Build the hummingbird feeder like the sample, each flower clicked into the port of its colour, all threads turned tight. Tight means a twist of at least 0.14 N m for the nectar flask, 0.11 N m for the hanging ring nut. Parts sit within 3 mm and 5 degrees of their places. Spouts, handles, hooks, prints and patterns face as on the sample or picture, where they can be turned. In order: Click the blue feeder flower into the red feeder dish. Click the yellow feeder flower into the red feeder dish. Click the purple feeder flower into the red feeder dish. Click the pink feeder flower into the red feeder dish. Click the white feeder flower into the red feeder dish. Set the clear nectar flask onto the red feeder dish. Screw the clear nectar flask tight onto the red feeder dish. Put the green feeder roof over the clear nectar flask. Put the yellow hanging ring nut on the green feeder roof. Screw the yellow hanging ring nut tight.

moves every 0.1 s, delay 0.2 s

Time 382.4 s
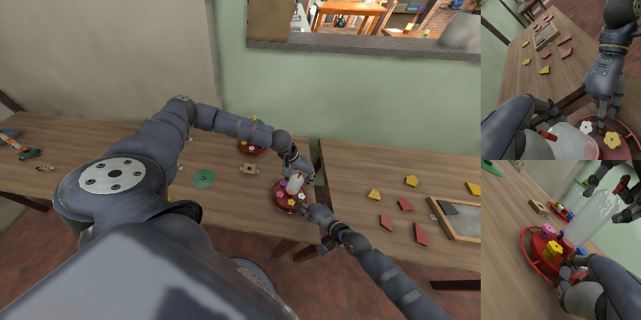C552 R571673311488595528466469589000t533578594i529610622m505540564r490538558l478537554e609604207 L555638334499600500400499501055t515488624i524418626m506418626r490460566l479461559e455572352 E541552

L502501502500451500500
L502501502500449500500
Ri498482504 L502501501501448500500e540524486
L502501500501451501500t500495500i500505500m500506500
L501501500500460501500
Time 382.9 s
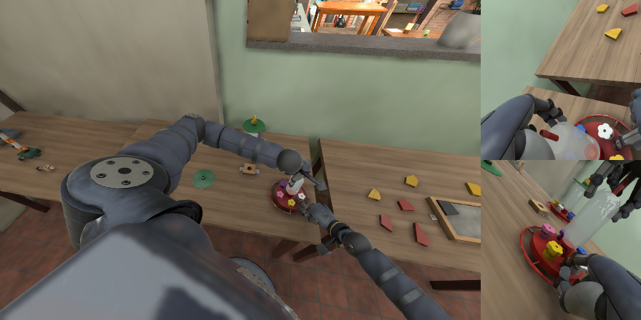C552 R571673312488595528466469589000t533578594i528609621m505540564r490538558l478537554e609604207 L556637334501600499441500420055t515488624i524418626m506418626r490460566l479461559e468587345 E541552

L501501500500471502500t500495500i500505500m500506500
L500501501500485502500t500501500m500501500
L500501501500498501500t501494500i499503500m500504499
L500502501500511500500t501486498i499506499m500507498r500500497l500500498e492493506
L501501501500523500500t502481497i499508498m500508497
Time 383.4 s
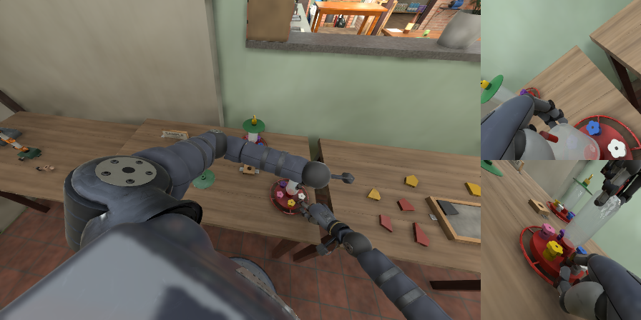C552 R571673312488595528466469589000t533578594i529609621m505540564r490538558l478537554e608604208 L556637334500600500490500400048t514486624i524423626m506422626r490460566l479461559e478593340 E541552

Ri499481505 L501501501500537500500m500508498r500500497l501500497
L500501501500547500500t501482497i499510499m500509498r500500497
L500501501499551500500t500482497i499510499l501499498e461474516
Ri498482505 L500501501499551500500r500500497l500500498
L500501501500551500500
